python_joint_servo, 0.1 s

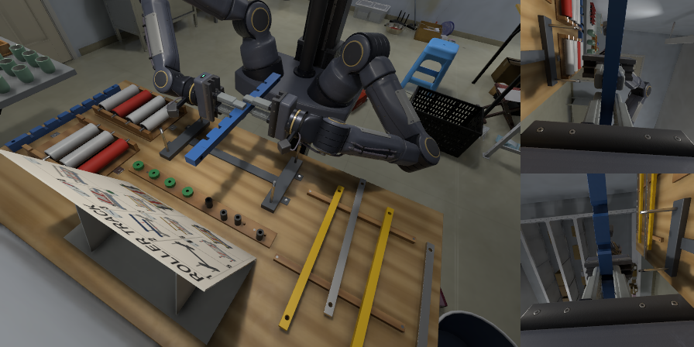R joints 27 52 30 103 58 58 -51, 457 8 1003, -3 100 0, -1 0 -100, 18. L joints 61 99 89 113 -43 43 28, 422 10 1003, 2 -100 0, 0 0 100, 18. Torso joints 506. Camera 878 279 1372, -57 -27 -77, -50 86 7
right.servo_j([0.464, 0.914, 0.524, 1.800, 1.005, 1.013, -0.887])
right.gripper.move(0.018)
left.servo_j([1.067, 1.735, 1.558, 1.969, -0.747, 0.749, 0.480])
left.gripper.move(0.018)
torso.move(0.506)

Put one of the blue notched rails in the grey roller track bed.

right.gripper.move(0.000)
left.servo_j([1.065, 1.743, 1.561, 1.963, -0.742, 0.762, 0.467])
left.gripper.move(0.036)
